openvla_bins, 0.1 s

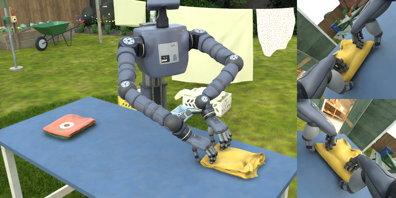R 249 260 1440, 23 90 36, 94 -10 -34, 39, tips 15 20 124, 21 74 125, 4 73 125, -12 75 121, -28 77 109. L 325 220 1543, 14 96 23, -49 -13 86, 39, tips 15 -20 124, 21 -74 125, 4 -74 125, -12 -75 122, -28 -77 109. Base. Camera 785, -4 -93 -35

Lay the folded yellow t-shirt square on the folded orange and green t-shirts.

128 128 128 128 128 128 105 128 128 128 128 128 128 128 129 128 128 128 128 128 128 128 128 128 128 128 128 128 103 128 128 128 128 128 128 128 128 128 128 128 128 128 128 128 128 128 128
